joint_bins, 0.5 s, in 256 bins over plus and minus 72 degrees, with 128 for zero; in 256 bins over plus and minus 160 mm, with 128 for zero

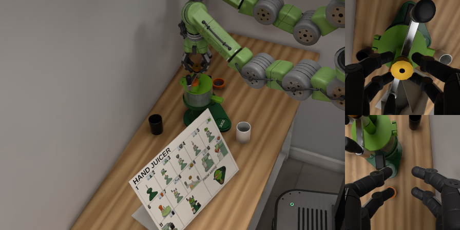R joints 20 41 49 21 148 148 129, 647 -287 321, 8 44 -90, 95 -30 -6, 27, tips 19 -22 147, 18 22 146, -18 22 146, -18 -22 146. L joints -31 68 -7 58 106 164 138, 602 -120 308, 0 0 -100, -100 -1 0, 25, tips 18 21 146, 18 -21 147, -18 -21 146, -18 21 146. Torso joints 837. Base. Camera 337 1259 1572, 18 -65 -74, -98 -19 -8

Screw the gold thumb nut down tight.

128 128 128 128 128 128 128 55 128 128 128 128 128 128 128 128 128 128 128 128 128 128 128 127 128 128 127 34 128 125 128 128 132 128 128 132 128 128 125 128 128 128 128 128
